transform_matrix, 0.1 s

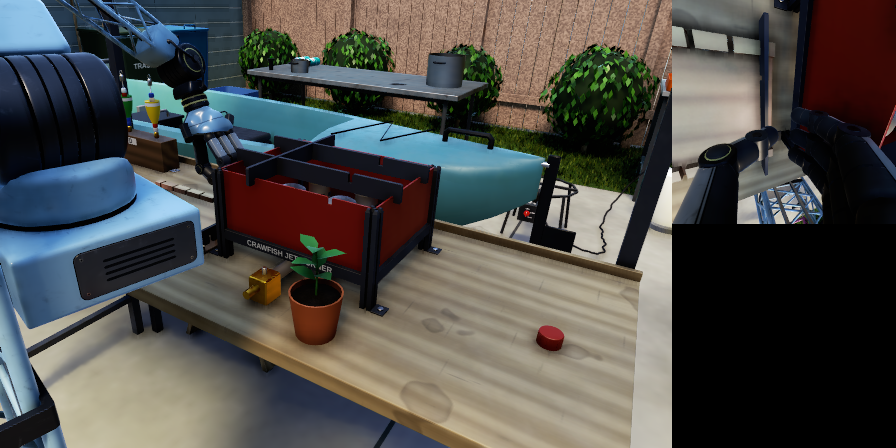R 493 335 143, 9 -40 -91, 22 -89 41, 14, tips 0 -20 176, 30 17 178, 0 18 178, -30 18 178. Base. Camera -97 -614 544, 65 63 -42, 71 -71 3
matrix: 0.972 0.215 0.089 0.493 0.233 -0.887 -0.400 0.335 -0.007 0.410 -0.912 0.143; gripper: 0.014; thumb: 0.000 -0.020 0.176; index: 0.030 0.017 0.178; middle: 0.000 0.018 0.178; ring: -0.030 0.018 0.178
base: 0.000 0.000 0.000

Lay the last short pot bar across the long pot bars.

matrix: 0.972 0.216 0.092 0.493 0.235 -0.889 -0.393 0.334 -0.003 0.403 -0.915 0.104; ring: -0.030 0.017 0.178
